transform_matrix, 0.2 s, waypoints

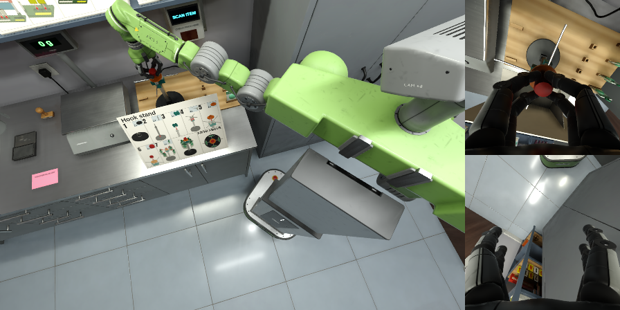R 579 -210 142, 0 0 -100, 0 100 0, 126, tips 18 -74 147, 18 74 147, -18 74 147, -18 -74 147. L -26 819 282, -1 0 -100, 93 -36 -1, 3, tips 19 10 145, 18 -9 145, -18 -11 146, -18 12 146. Base. Camera -322 165 1032, 24 20 -95, 58 -81 -2
right matrix: -1.000 0.000 -0.002 0.579 0.000 1.000 0.000 -0.210 0.002 0.000 -1.000 0.142; gripper: 0.126; thumb: 0.018 -0.074 0.147; index: 0.018 0.074 0.147; middle: -0.018 0.074 0.147; ring: -0.018 -0.074 0.147
left matrix: 0.364 0.932 -0.005 -0.026 0.932 -0.364 0.005 0.819 0.003 -0.007 -1.000 0.282; gripper: 0.003; thumb: 0.019 0.010 0.145; index: 0.018 -0.009 0.145; middle: -0.018 -0.011 0.146; ring: -0.018 0.012 0.146
base: 0.000 0.000 0.000

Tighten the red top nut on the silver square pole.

right matrix: -1.000 0.000 -0.002 0.579 0.000 1.000 -0.001 -0.210 0.002 -0.001 -1.000 0.142
left matrix: 0.741 0.671 -0.003 -0.026 0.671 -0.741 0.006 0.818 0.001 -0.006 -1.000 0.280; gripper: 0.002; thumb: 0.018 0.009 0.144; index: 0.018 -0.007 0.144; middle: -0.018 -0.007 0.144; ring: -0.018 0.007 0.144
